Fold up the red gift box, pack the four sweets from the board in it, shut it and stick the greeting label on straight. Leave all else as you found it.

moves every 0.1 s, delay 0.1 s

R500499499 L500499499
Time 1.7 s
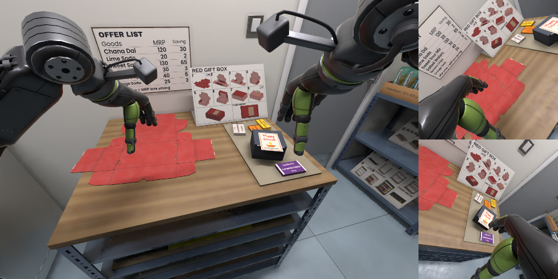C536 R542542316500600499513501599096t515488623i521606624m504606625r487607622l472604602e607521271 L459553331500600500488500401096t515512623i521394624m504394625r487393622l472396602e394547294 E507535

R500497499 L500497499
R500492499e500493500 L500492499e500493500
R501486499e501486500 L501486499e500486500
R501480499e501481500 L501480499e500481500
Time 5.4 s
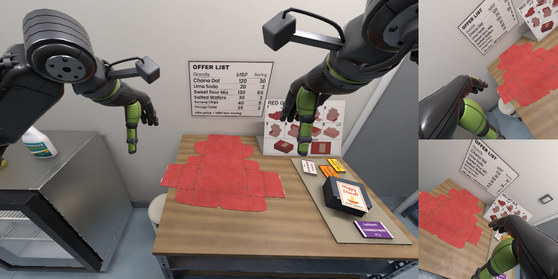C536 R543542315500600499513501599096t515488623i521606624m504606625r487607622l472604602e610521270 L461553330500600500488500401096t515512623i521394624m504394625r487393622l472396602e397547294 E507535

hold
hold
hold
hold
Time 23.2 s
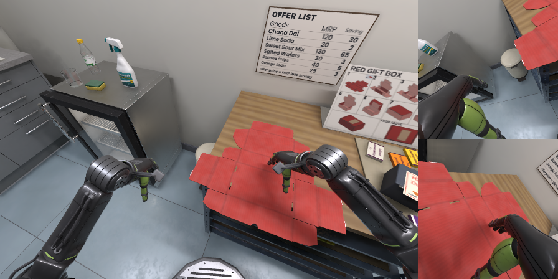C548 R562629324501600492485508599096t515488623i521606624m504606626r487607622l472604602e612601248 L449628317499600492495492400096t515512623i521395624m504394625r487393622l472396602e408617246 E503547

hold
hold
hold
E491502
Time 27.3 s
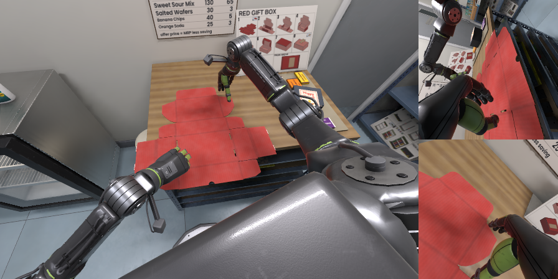C556 R519620394506596472477529593096t515488623i521606624m504606626r487607622l472604602e564585323 L474624307483582555411511455027t515477624i521436625m504433625r488431622l472434610e409612223 E474556

R504500518499505499500 L526506494505517506500t500496500i500505500m500505500r500505500l500506500
R504500518499504499500 L526505495504517506500t500495500i500505500m499505500r500505500l500506500
R504499517499504499500 L524505495504516505500t499495500i500505500m499505500r500505500l500506500
R503499510499503499500 L514503497503510503500t499495500i500505500m500505500r500505500l500506500
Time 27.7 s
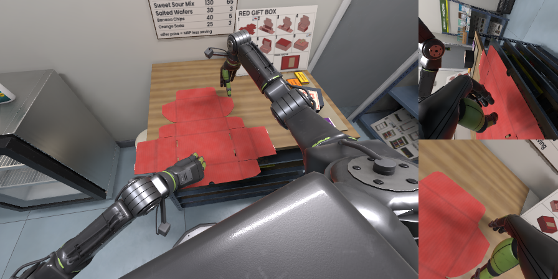C556 R521621403505595468484532593096t515488623i521606624m504606626r487607622l472604602e557579328 L486626306491577564402505480015t516471624i521443626m504439625r488438622l472442610e410611228 E474556

L504500498t500495500i500506500m500505500r500505500
Lt500495500i500505500m500505500r500505500
L500499498t500495500m500505500r500505500
Lt500495500m500505500r500505500
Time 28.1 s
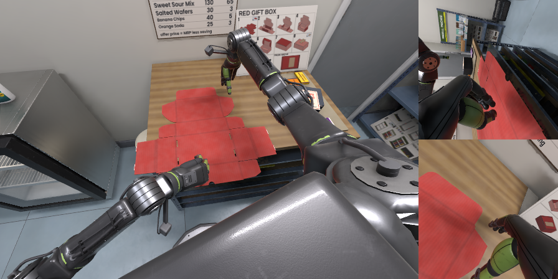C556 R521621404505594467486533593096t515488623i521606624m504606626r487607622l472604602e555577329 L489627306493575565401504485003t515465624i521448626m504446625r488444622l472447610e410611230 E474556

Lt500495500r500504500
R499498498 Lt500495500
Lt500497500
Lt501490497i500505498m500503499
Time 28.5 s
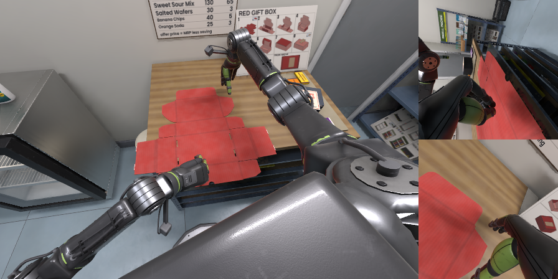C556 R521621404505594468486533593096t515488623i521606624m504606626r487607622l472604602e555577329 L489627306493575565401504485000t515461625i521449626m504450625r488449622l472447610e410611230 E474556

Lt502484494i499509496m501504498
Lt503476489i499514494m501506497
R499498498 Lt504470484i498518491m501507495
Lt505470483i497519491m500508496
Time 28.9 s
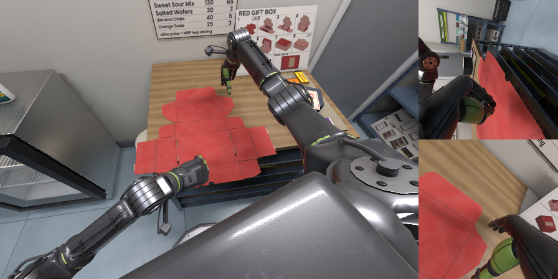C556 R521621404505594468486533593096t515488623i521606624m504606626r487607622l472604602e555577329 L489627306493575565401504485000t515455623i523450626m504451625r488449622l472447610e410611230 E474556

Rm500499500
Ri498500500m500485500r500492501l500498501 Lt505473485
Ri496500500m500456487r500462496l502480507 Lm502507496
Ri495500500m501444462r502438471l505449498 Lt506475486
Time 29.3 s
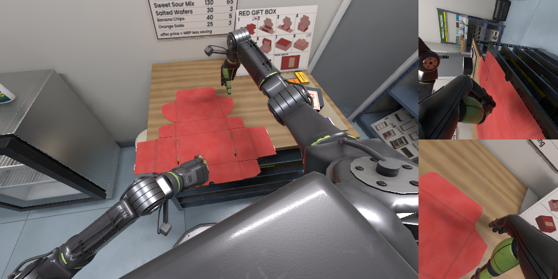C556 R521621404505594468486533593096t515488623i520606624m504595625r487601622l472602603e555577329 L489627306493575565401504485000t513452622i522449626m503452624r488449622l472447610e410611230 E474556

Rm502460455r502448450l507439471
Rm502483469r503476452l505460452 Lt505475485
Rm501496489r501496474l502487463
Rm500498493l500501483
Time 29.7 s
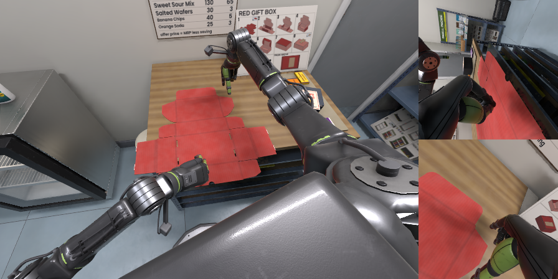C556 R521621404505594468486533593071t515488623i516604624m506544580r490540571l479537569e555577329 L489627306493575565401504485000t514452622i522449626m504452625r488449622l472447610e410611230 E474556

Rm500500495r500500498l500501496
R500500499t500511501i499488501r500500499l500501498 L500502500
R500503501 L500507501
R500504502t500513501i500488499 L500511502
